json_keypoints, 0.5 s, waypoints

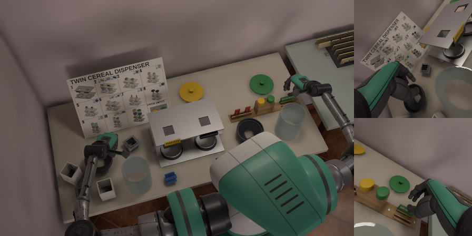R 576 -445 868, 14 18 -97, 99 0 14, 13, tips 15 33 124, 23 61 126, 6 61 126, -10 40 66, -22 39 60. L 467 376 946, -1 0 -100, -91 42 1, 7, tips 15 -31 124, 16 -63 126, 7 -43 74, -10 -40 66, -22 -39 60. Base. Camera -319 304 2464, 49 -12 -86, -27 -96 -2
{"right": {"points": [559.5, -466.5, 985.1, 559.8, -445.4, 865.8, 592.5, -445.4, 870.5], "thumb": [14.8, 33.0, 124.5], "index": [23.3, 61.1, 125.8], "middle": [6.2, 61.1, 125.7], "ring": [-10.3, 40.0, 66.3], "little": [-21.7, 39.3, 59.5]}, "left": {"points": [468.1, 375.2, 1066.3, 454.6, 381.3, 946.5, 479.3, 370.0, 946.2], "thumb": [14.8, -30.9, 124.0], "index": [15.6, -62.7, 125.6], "middle": [6.5, -43.4, 74.2], "ring": [-9.9, -40.1, 66.0], "little": [-21.6, -38.7, 59.8]}, "base": [0.0, 0.0, 0.000]}

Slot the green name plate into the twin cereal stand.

{"right": {"points": [563.1, -479.1, 960.7, 563.8, -458.8, 841.3, 596.6, -458.8, 846.1], "thumb": [14.7, 32.2, 124.5], "index": [23.4, 61.1, 125.8], "middle": [6.2, 61.0, 125.7], "ring": [-10.4, 40.1, 65.6], "little": [-21.2, 39.4, 58.8]}, "left": {"points": [468.0, 375.4, 1066.4, 454.4, 381.5, 946.5, 479.4, 370.1, 946.2], "thumb": [14.6, -31.0, 124.0], "index": [15.0, -62.8, 124.8], "middle": [6.5, -43.5, 74.3], "ring": [-9.9, -40.0, 66.0], "little": [-21.4, -38.6, 59.8]}}
